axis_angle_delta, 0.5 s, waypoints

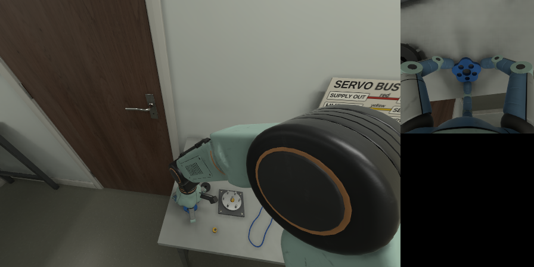R 322 292 4, 0 -2 -100, -75 66 -1, 54, tips 0 -35 136, 31 17 136, -30 18 136. Base. Camera 61 221 625, 74 10 -66, 13 -99 0

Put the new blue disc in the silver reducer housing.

position: 0.0 0.0 -0.8; rotation: -0.18 0.98 -0.12 0.1; gripper: 4.7; thumb: 0.0 0.4 -0.2; index: -0.5 -0.2 -0.3; middle: 0.3 -0.2 -0.2
base: -0.1 0.0 0.0
